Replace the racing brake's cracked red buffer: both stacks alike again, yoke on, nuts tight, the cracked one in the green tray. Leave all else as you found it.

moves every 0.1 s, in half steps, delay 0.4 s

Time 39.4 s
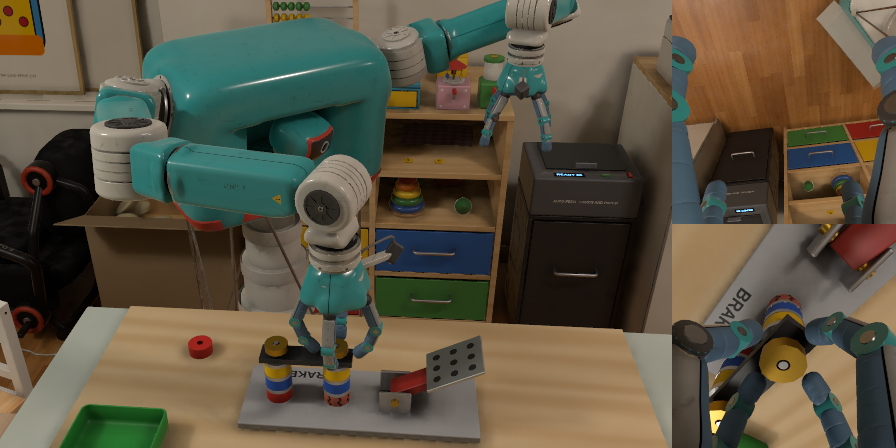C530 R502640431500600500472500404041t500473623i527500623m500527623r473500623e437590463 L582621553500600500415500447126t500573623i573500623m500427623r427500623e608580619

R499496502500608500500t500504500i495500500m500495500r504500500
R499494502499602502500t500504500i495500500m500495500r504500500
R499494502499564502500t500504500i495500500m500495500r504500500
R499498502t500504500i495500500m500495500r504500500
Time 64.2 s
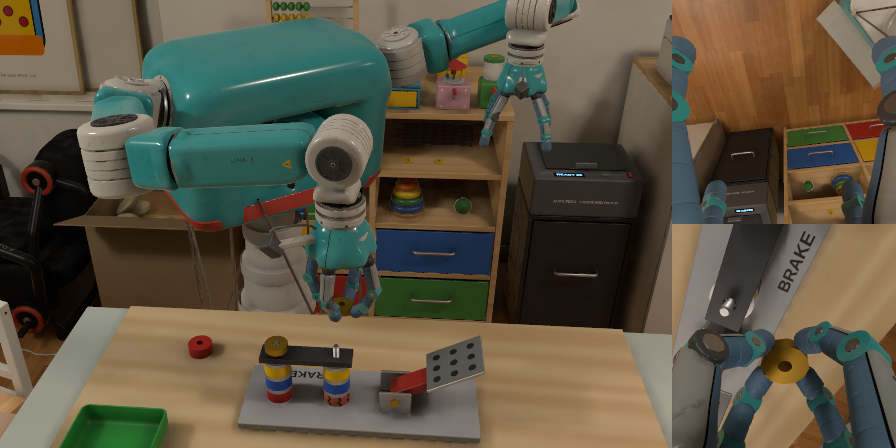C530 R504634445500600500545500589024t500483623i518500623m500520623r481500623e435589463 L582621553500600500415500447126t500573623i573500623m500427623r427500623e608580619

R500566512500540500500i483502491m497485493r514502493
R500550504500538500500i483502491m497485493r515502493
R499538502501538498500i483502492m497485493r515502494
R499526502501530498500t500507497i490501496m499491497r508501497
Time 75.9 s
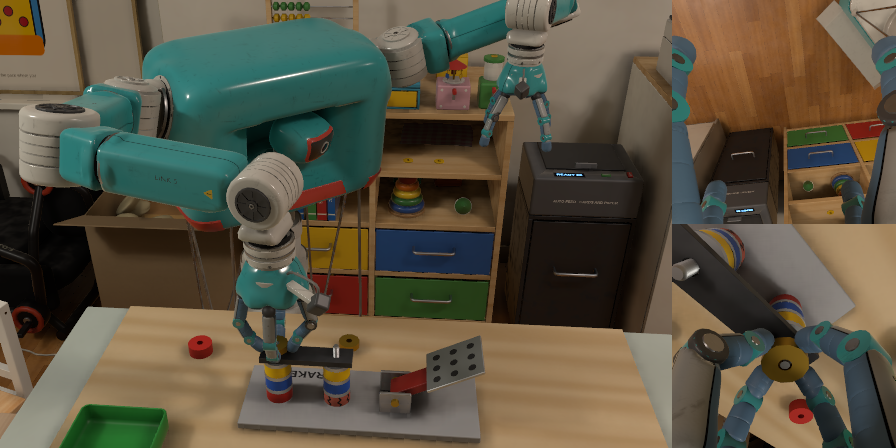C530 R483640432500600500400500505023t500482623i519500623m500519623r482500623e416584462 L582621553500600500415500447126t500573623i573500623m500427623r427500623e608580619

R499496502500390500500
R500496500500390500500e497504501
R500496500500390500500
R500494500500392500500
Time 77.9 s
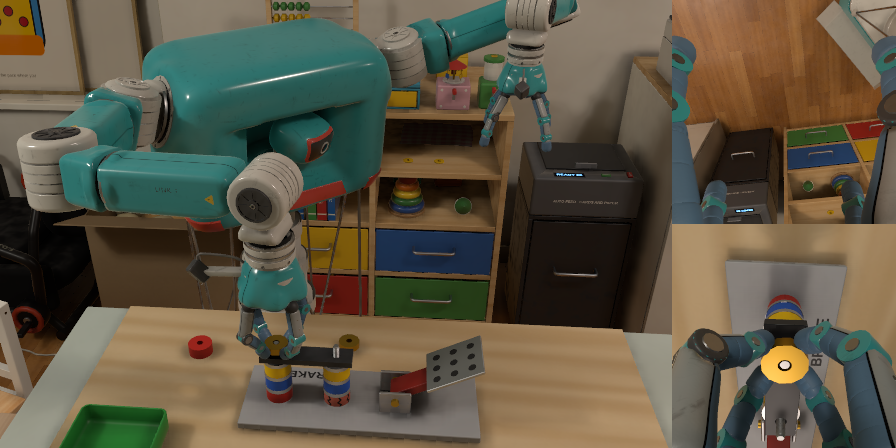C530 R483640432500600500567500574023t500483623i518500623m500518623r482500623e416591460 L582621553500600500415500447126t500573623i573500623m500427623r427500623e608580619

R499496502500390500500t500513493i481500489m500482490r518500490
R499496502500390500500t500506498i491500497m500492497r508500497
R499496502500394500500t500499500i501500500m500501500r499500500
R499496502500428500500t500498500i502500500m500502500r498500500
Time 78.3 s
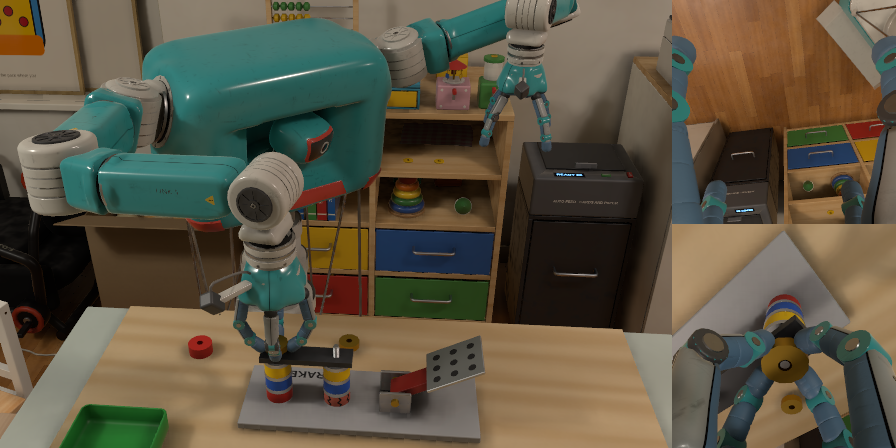C530 R483640432500600500490500599023t500483623i518500623m500519623r482500623e416593460 L582621553500600500415500447126t500573623i573500623m500427623r427500623e608580619

R499496502500472500500t500497500i503500500m500502500r497500500
Rt500496500i503500500m500503500r497500500
R499496502500500500500t500493500i506500500m500506500r494500500
Rr494500500
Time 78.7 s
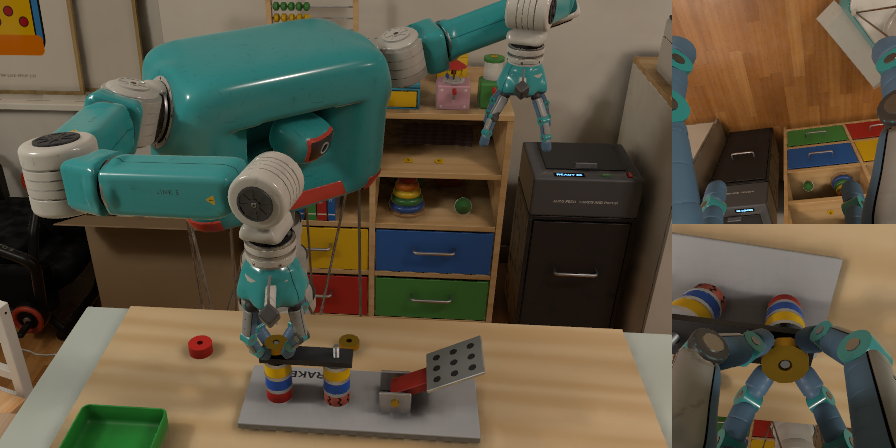C530 R484640432500600500420500560025t500482623i519500624m500520623r481500623e416594460 L582621553500600500415500447126t500573623i573500623m500427623r427500623e608580619

hold
hold
R499498502500546500500e497490501
R499498502500592500500
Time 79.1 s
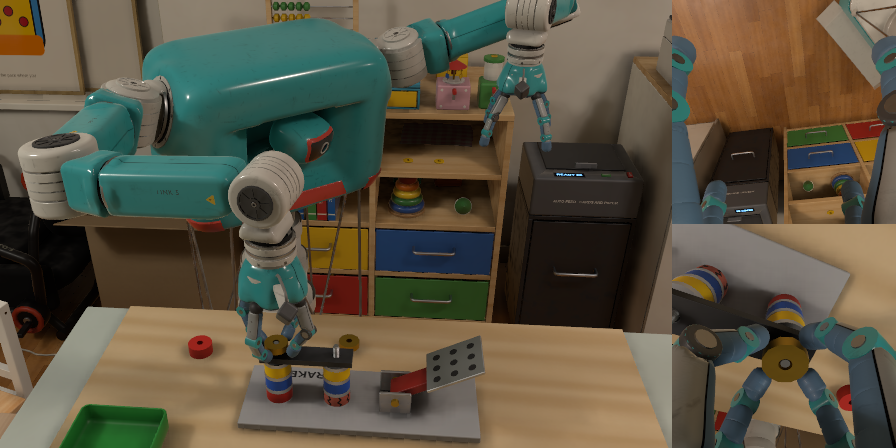C530 R484640432500600500413500550033t500477623i523500624m500523623r478500623e417594460 L582621553500600500415500447126t500573623i573500623m500427623r427500623e608580619

R497496501500608500500
R499496502500610500500
R499498502500610500500
R499498502498608499500e497494501
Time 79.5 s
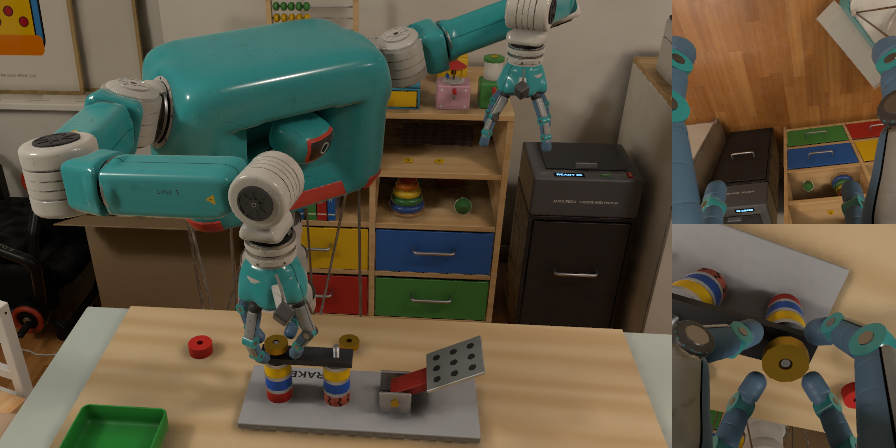C530 R484640433500600500421500561040t500473623i527500624m500527623r473500623e416593460 L582621553500600500415500447126t500573623i573500623m500427623r427500623e608580619

R499496502498608499500
R499496502500610500500
R499498502500610500500e502494501 Le500502500
R500496500500608500500
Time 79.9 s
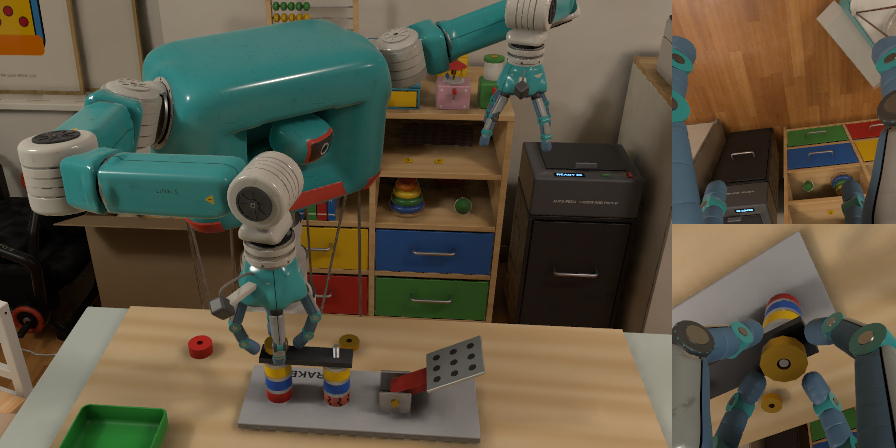C530 R483640433500600500492500600040t500473623i527500624m500527623r473500623e416593460 L582621553500600500415500447126t500573623i573500623m500427623r427500623e608580619

R499496502500608500500
R499498502500610500500
R499498502500610500500e502492501
R499498502500610500500
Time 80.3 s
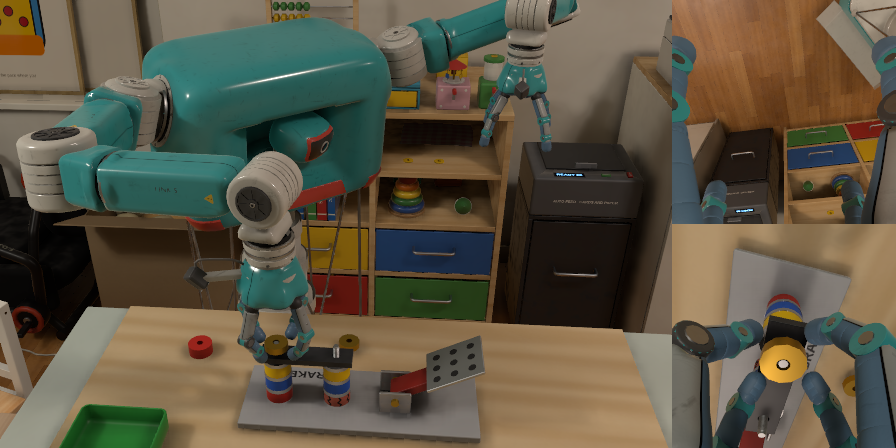C530 R483640432500600500568500573040t500473623i527500624m500527623r473500623e416592460 L582621553500600500415500447126t500573623i573500623m500427623r427500623e608580619

R499496502500610500500
R499496502500608500500
R499496502500608500500e499492502
R499496502500610500500
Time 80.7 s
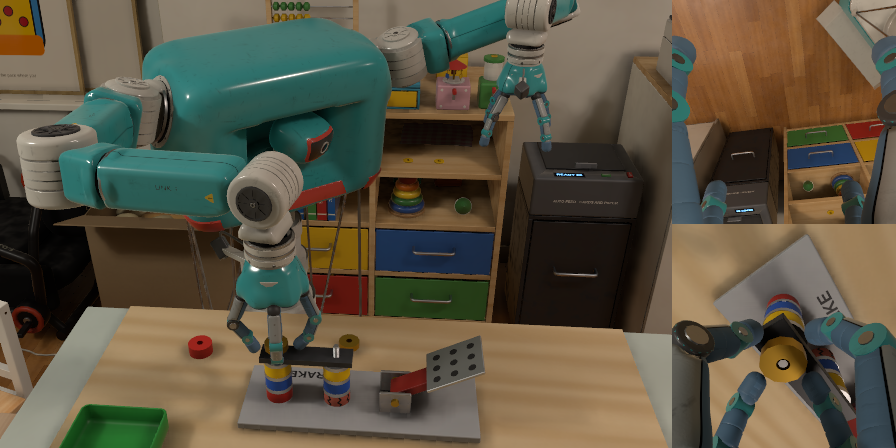C530 R483640432500600500600500499040t500473623i527500624m500527623r473500623e416590460 L582621553500600500415500447126t500573623i573500623m500427623r427500623e608580619

R500496500500610500500
R500498500500608500500e501488503
R499498502500610500500
R499496502497610501500
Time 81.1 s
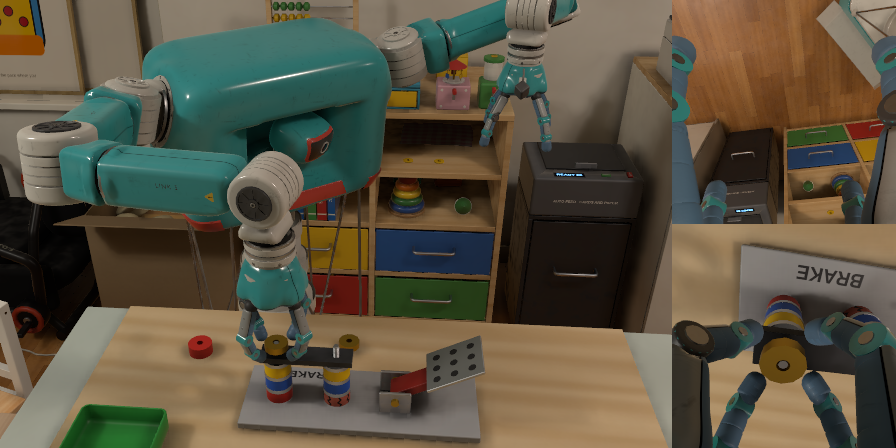C530 R483640433500600500567500426040t500473623i527500624m500527623r473500623e416589461 L582621553500600500415500447126t500573623i573500623m500427623r427500623e608580619

R497498501500610500500
R499496502500610500500t500504500i495500500m500496500r504500500
R499496502500608500500t500505500i494500500m500495500r505500500e501488503
R499496502500608500500t500505500i494500500m500495500
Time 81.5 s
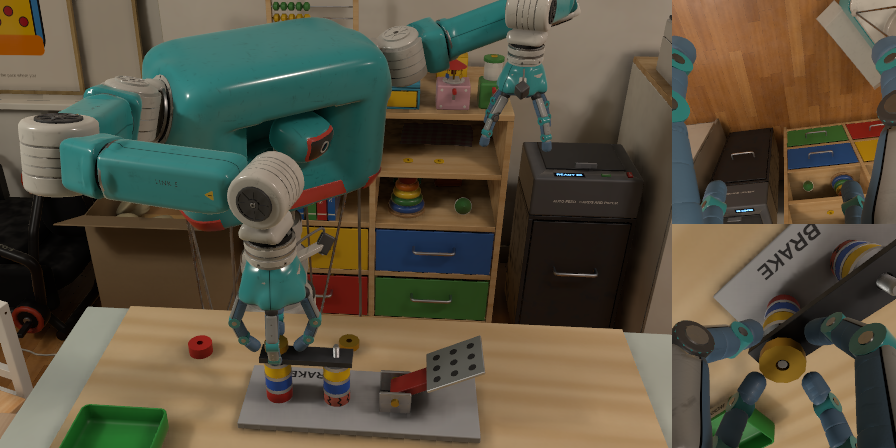C530 R484640432500600500490500401040t500473623i527500624m500527623r473500623e416587461 L582621553500600500415500447126t500573623i573500623m500427623r427500623e608580619

R499496502498610499500t500505500i494500499m500495500r505500500
R499498502500602500500t500505500i494500499m500495500r505500500
R499496502500562500500t500505500i494500500m500495500r505500500
R499496502500522500500t500501500i499500500m500499500r501500500
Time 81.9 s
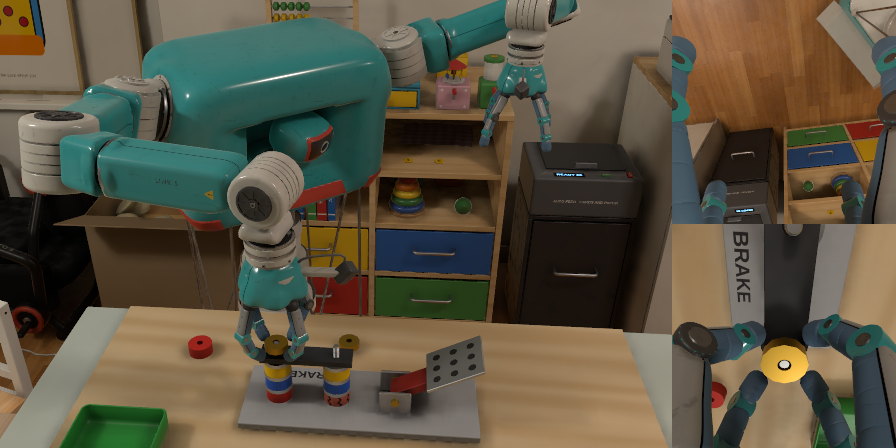C530 R484640433500600500420500440035t500476623i524500624m500525623r476500623e417586461 L582621553500600500415500447126t500573623i573500623m500427623r427500623e608580619

Rt500506497i490500495m500490495r509500496
Rt500512494i481500490m500482491r517500491
R499498502499492502500t500516491i476500486m500477487r523500487
R499496502500454500500t500513493i481500489m500481490r518500490
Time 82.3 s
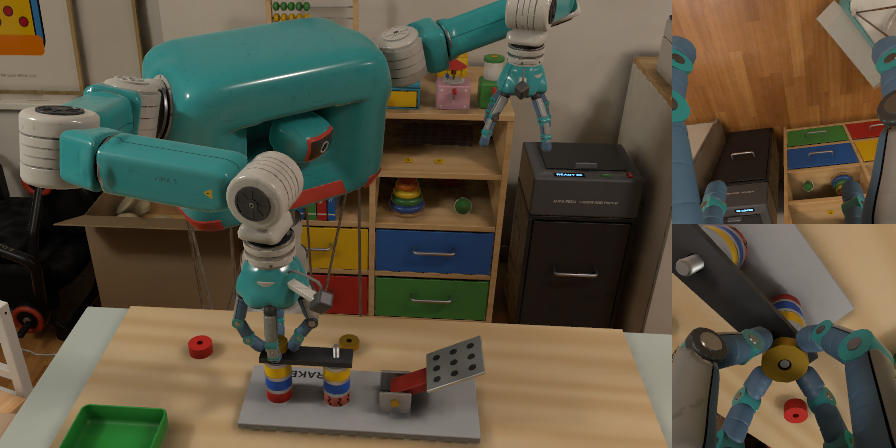C530 R484640432500600500400500504027t500481624i520500624m500521624r480500624e416585462 L582621553500600500415500447126t500573623i573500623m500427623r427500623e608580619

R499496502500412500500t500510495i484500492m500485493r514500493e503500499
R499496502500394500500
R499496502500392500500
R499496502501392498500
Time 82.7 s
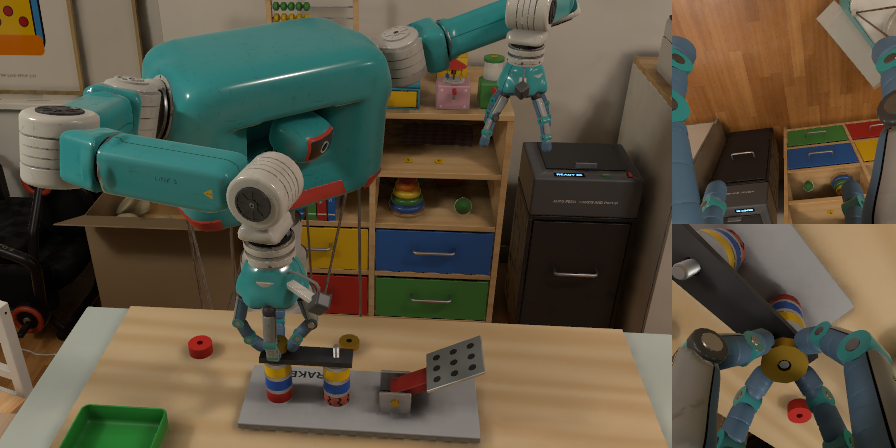C530 R483640432500600500400500504023t500482623i518500623m500519623r481500622e417585462 L582621553500600500415500447126t500573623i573500623m500427623r427500623e608580619

R499496502500390500500
R499496502500390500500e497502501
R499496502500390500500
R499496502500390500500
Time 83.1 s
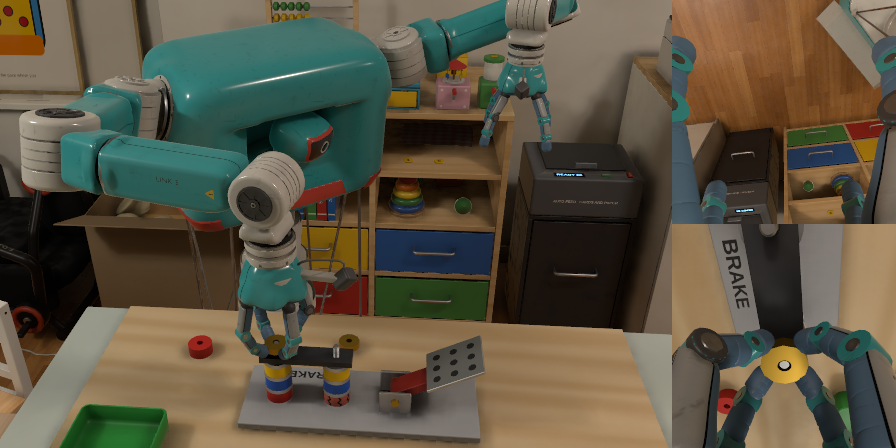C530 R484640432500600500423500436023t500482623i518500623m500519623r481500622e417586461 L582621553500600500415500447126t500573623i573500623m500427623r427500623e608580619

R499496502500390500500
R499496502500390500500e501506498
R500496500500390500500
R500496500500390500500
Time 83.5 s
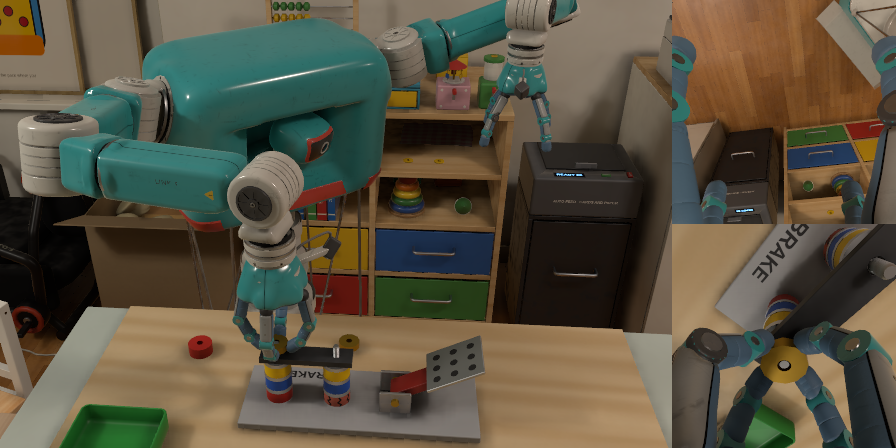C530 R483640433500600500496500400023t500482623i518500623m500519623r481500622e416588461 L582621553500600500415500447126t500573623i573500623m500427623r427500623e608580619

R500496500500390500500t500511495i483500492m500484492r516500493e500502500
R500496500500390500500t500513494i481500490m500482491r518500491
R500496500500390500500t500514492i479500488m500480489r520500489
R501496503500390500500t500515492i478500487m500479488r521500489
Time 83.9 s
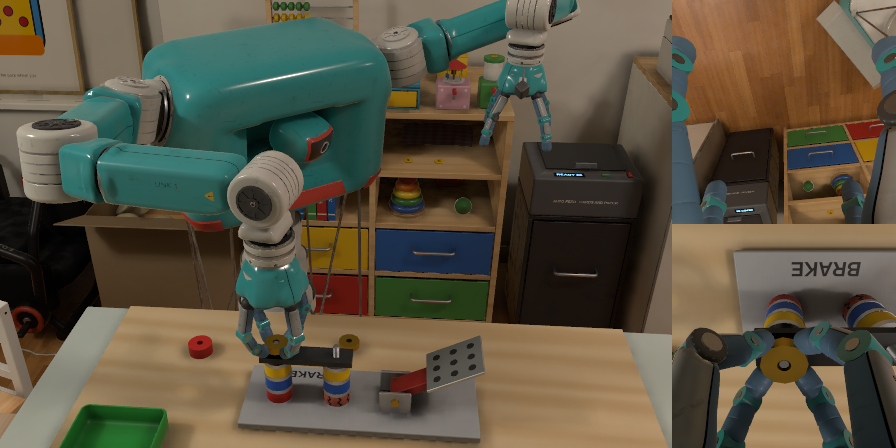C530 R483640433500600500571500430023t500482623i518500623m500519623r481500622e416589461 L582621553500600500415500447126t500573623i573500623m500427623r427500623e608580619

R501496503500392500500e503502499
R501496503500390500500t500512494i481500490m500482491r517500491
R501494503500390500500t500511495i483500492m500485493r515500493
R501494503500390500500t500512494i481500490m500482491r517500491
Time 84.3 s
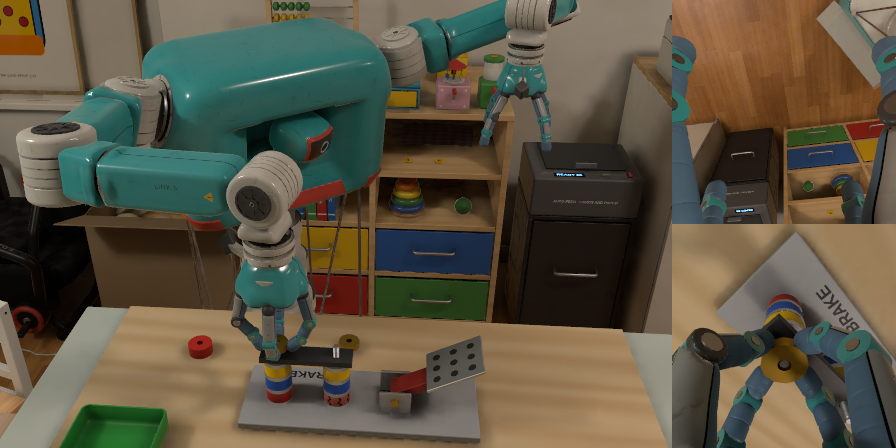C530 R483640432500600500600500506023t500482623i518500623m500519623r482500622e416591460 L582621553500600500415500447126t500573623i573500623m500427623r427500623e608580619

R501496503500390500500t500514493i479500489m500480490r519500490e501500498
R501496503500390500500t500515492i478500487m500479489r520500489
R501496503500390500500
R501496503500390500500
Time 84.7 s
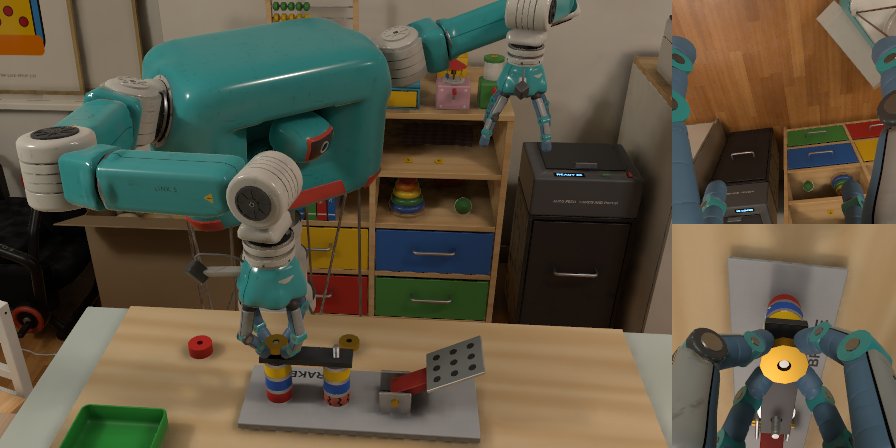C530 R483640432500600500563500578023t500482623i518500623m500519622r482500622e416592460 L582621553500600500415500447126t500573623i573500623m500427623r427500623e608580619

R501496503500390500500t500511494i483500491m500484492r515500492e500500500
R499494502500390500500t500504499i494500498m500494498r506500498
R499494502500398500500t500499500i501500500m500501500r499500500
R499496502500438500500t500498500i502500500m500502500r498500500
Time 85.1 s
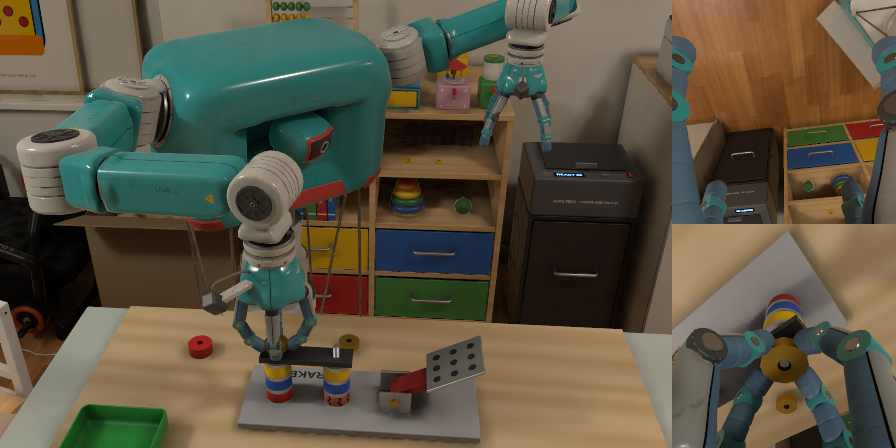C530 R483640432500600500485500599023t500482623i518500623m500518622r482500622e416593460 L582621553500600500415500447126t500573623i573500623m500427623r427500623e608580619

R499496502500478500500t500497500i503500500m500503500r497500500
Rt500496500i504500500m500504500r496500500
Rt500494500i506500500m500505500r494500500
Rt500495500m500505500
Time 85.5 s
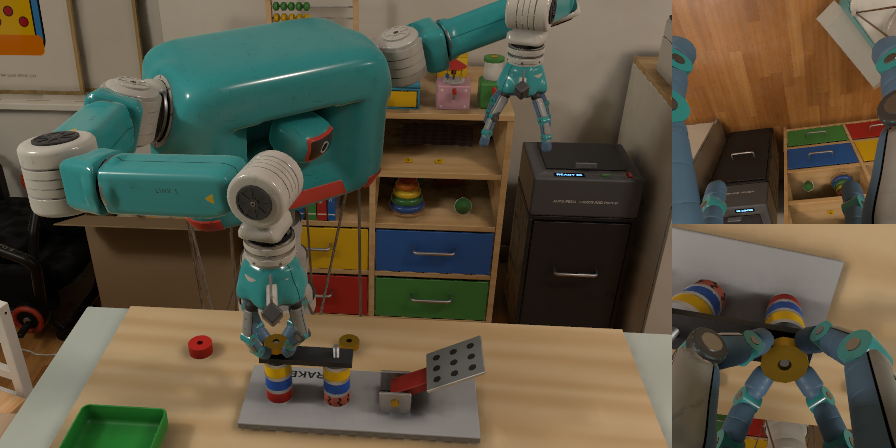C530 R483639432500600500418500557025t500481623i519500623m500520623r481500623e416594460 L582621553500600500415500447126t500573623i573500623m500427623r427500623e608580619

Rt500496500i504500500
R499498502500518500500
R499498502500560500500
R499498502500594500500r499500501e500492500
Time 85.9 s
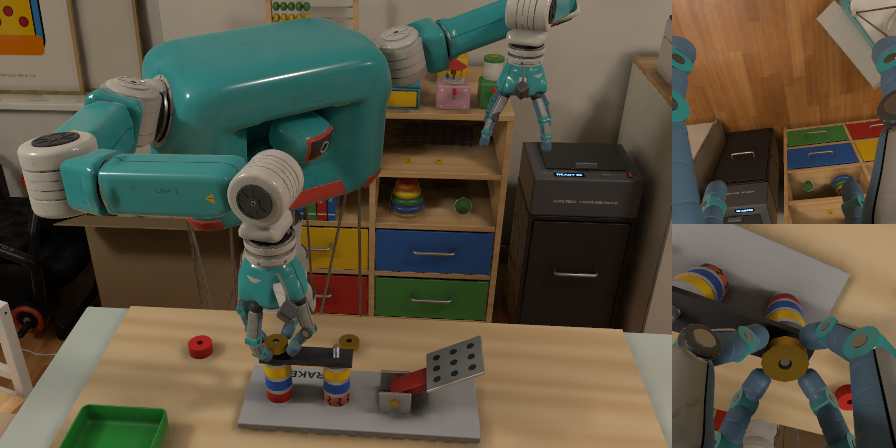C530 R484639432500600500413500549034t500477623i523500623m500524623r477500623e416594460 L582621553500600500415500447126t500573623i573500623m500427623r427500623e608580619

R499496502500608500500
R499496502500610500500
R499496502500610500500
R499498502500610500500e498494499
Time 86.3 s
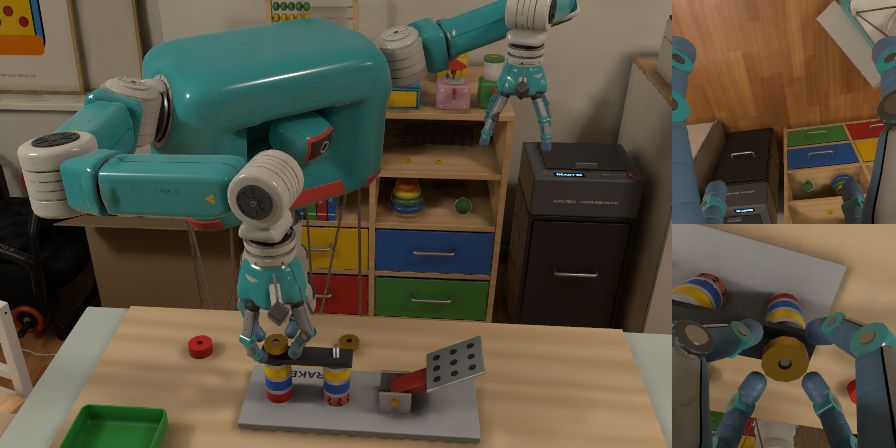C530 R484639432500600500425500566041t500473623i527500623m500527623r474500623e416594460 L582621553500600500415500447126t500573623i573500623m500427623r427500623e608580619

R499498502500610500500
R499496502499608502500
R499498502499608502500
R500496500498610499500e499492502
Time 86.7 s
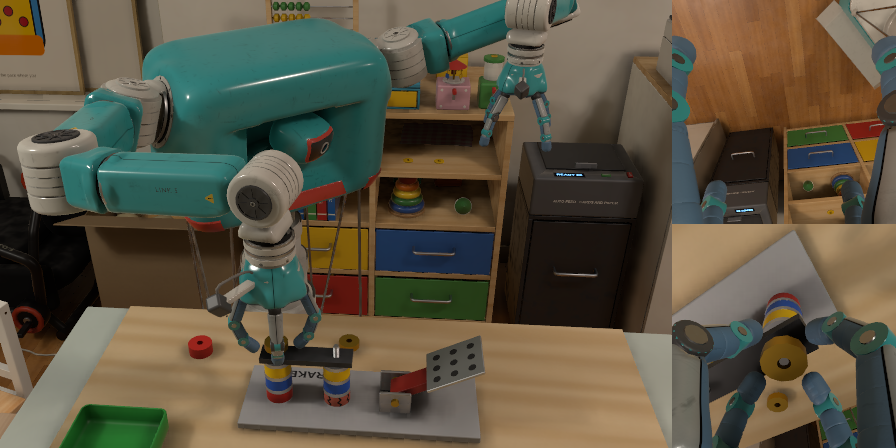C530 R483639432500600500497500600041t500473623i527500623m500527623r473500624e416593460 L582621553500600500415500447126t500573623i573500623m500427623r427500623e608580619

R499496502498610499500
R499496502500608500500
R499498502500610500500e502494501
R499498502500610500500
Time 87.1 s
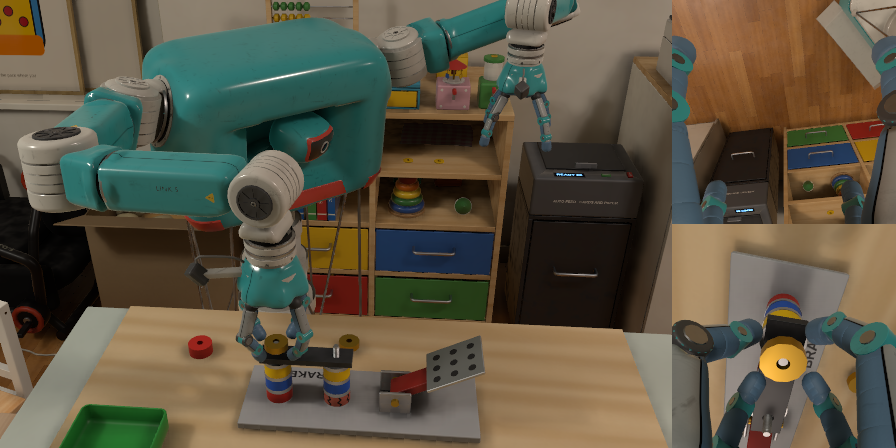C530 R483639433500600500572500570041t500473623i527500623m500527623r473500624e416592460 L582621553500600500415500447126t500573623i573500623m500427623r427500623e608580619

R499496502500610500500
R499496502500610500500e499494502
R499498502500610500500
R499496502500610500500
